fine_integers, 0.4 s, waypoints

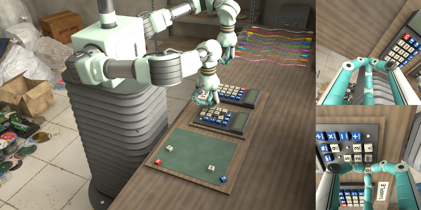R 439 39 56, 0 0 -100, -87 49 0, 17, tips 0 -17 132, 15 7 132, -14 7 133. L 425 314 122, 0 1 -100, 88 -48 -1, 0, tips 0 9 147, 7 -3 147, -6 -3 147. Base. Camera 769 -891 744, -43 70 -57, 88 47 -8
43900,3930,5614,15795,-27139,33,1669,0,-1735,13217,1476,730,13233,-1351,700,13254,42508,31415,12220,-26948,-16028,7,0,0,857,14650,663,-271,14677,-647,-265,14717,0,0,0

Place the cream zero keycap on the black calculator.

43816,4103,4815,15889,-27090,103,177,0,-1445,13070,1261,521,13046,-1051,493,13046,42518,31498,12183,-27029,-15905,46,53,0,532,14472,202,-4,14354,-167,36,14464,-10,23,2
